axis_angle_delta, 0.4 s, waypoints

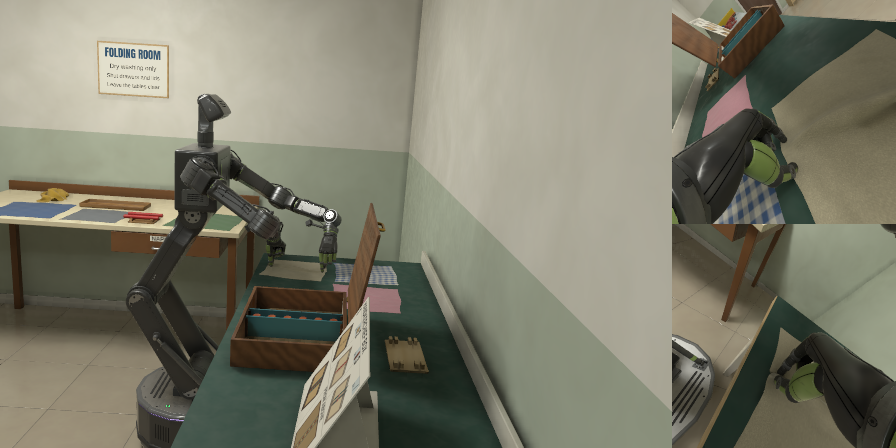R 303 70 14, 0 -2 -100, 11 99 -2, 0, tips 16 39 123, 17 53 124, 7 45 63, -10 43 56, -22 42 51. L 528 35 20, 0 1 -100, 11 99 1, 22, tips 15 -21 124, 15 -72 125, 7 -44 74, -10 -40 66, -21 -39 60. Base. Camera 550 -2355 777, 1 97 -23, 100 1 6

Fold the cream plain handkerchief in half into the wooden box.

right position: 0.0 0.0 0.0; thumb: 0.1 1.3 -0.5; index: 0.2 -1.2 -0.5; middle: 0.0 0.0 0.0; ring: 0.0 0.0 0.0; little: 0.0 0.0 0.0
left position: 0.0 0.0 -0.6; gripper: 2.2; thumb: 0.0 0.0 0.0; index: 0.0 0.0 0.0; middle: 0.0 0.0 0.0; ring: 0.0 0.0 0.0; little: 0.0 0.0 0.0
